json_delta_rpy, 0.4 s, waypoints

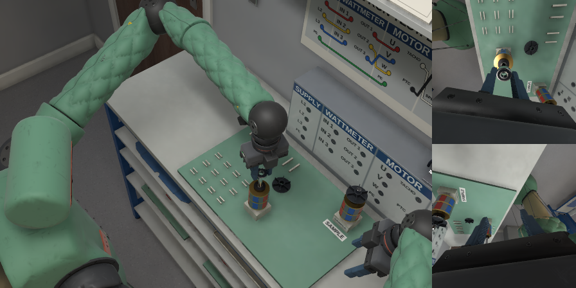R 618 -424 211, -27 37 -89, -81 -59 0, 68. L 582 -111 198, 0 1 -100, 99 -17 0, 31. Camera 94 -678 1246, 33 53 -78, 85 -53 0

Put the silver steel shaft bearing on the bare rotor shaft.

{"right": {"position": {"x": 0.7, "y": 0.5, "z": -0.3}, "rotation": {"roll": -0.1, "pitch": 0.0, "yaw": 0.0}}, "left": {"position": {"x": -0.9, "y": 0.1, "z": -9.5}, "rotation": {"roll": -0.6, "pitch": 0.2, "yaw": -0.5}, "grip": 0.00}}
